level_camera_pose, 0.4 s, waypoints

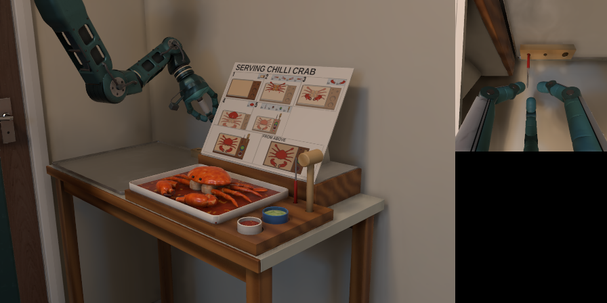R -62 269 1529, 42 82 38, -29 -27 92, 25, tips 0 -21 153, 18 10 153, -18 10 152. Base. Camera 434, 0 25 97, 100 2 0
R485567632542582538471473592025t500500500i500500500m500500500 B500500500

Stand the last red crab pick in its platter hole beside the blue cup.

R491577636531592524483480597025t500500499
